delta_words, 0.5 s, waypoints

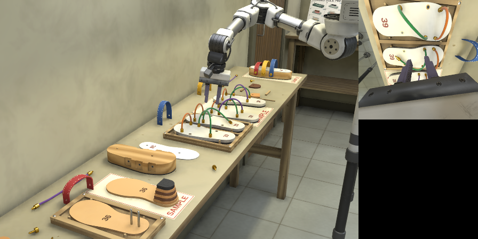R 126 528 1527, -8 99 7, -98 -9 19, 32. Base. Camera 659, 0 37 93, 100 0 0

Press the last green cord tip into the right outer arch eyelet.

R right 26 down 2 away 17 tipnear 29 ccw 22 tipright 2 B500500500
